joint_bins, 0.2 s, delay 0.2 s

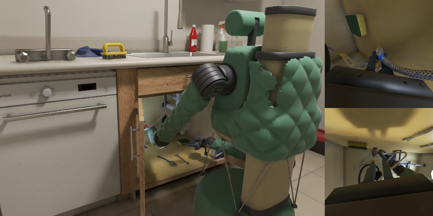R joints -14 10 -18 108 -14 -25 4, 639 -126 93, 91 18 -38, -29 92 -27, 20. L joints 38 5 -39 46 79 -56 -14, 904 -62 34, 13 -76 -63, 32 64 -70, 15. Torso joints 284. Base. Camera -741 991 906, 82 -50 -28, -52 -85 1

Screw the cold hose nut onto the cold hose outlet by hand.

128 128 128 128 128 128 128 46 134 129 102 143 57 120 176 19 128 128 128 128
